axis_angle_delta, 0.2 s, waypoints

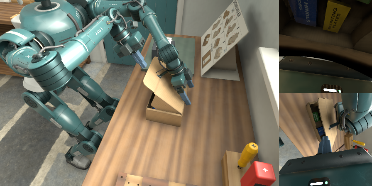R 463 -52 962, 56 3 -83, 83 4 56, 0. L 655 -10 823, 49 3 -87, -5 100 1, 100. Base. Camera 688 -669 1430, -27 67 -69, 94 34 -4

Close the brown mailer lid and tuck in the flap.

right position: 0.6 0.1 -0.9; rotation: -0.10 0.95 0.28 0.5; gripper: 0.0
left position: 0.0 0.0 0.0; rotation: -0.05 -0.97 -0.22 0.2
base: 0.0 0.0 0.0
